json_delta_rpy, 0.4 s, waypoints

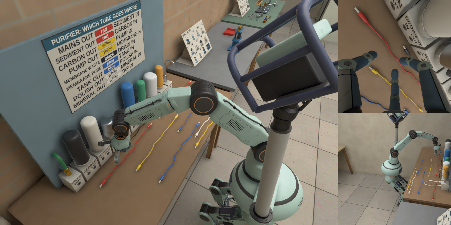R 568 282 906, 23 1 -97, 43 -90 9, 47, tips 0 -52 146, 18 11 147, -18 11 146. Base. Camera 30 704 1766, 37 -63 -68, -86 -51 0

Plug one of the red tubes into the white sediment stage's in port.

{"arm": {"position": {"x": -0.1, "y": 75.4, "z": -15.0}, "rotation": {"roll": 4.4, "pitch": 5.3, "yaw": -21.3}, "grip": 0.32, "index": {"index_x": 0.0, "index_y": -0.1, "index_z": 0.0}, "middle": {"middle_x": 0.1, "middle_y": -0.1, "middle_z": 0.0}}, "base": {"forward": 0.2, "left": 0.0, "turn_left": 0.0}}
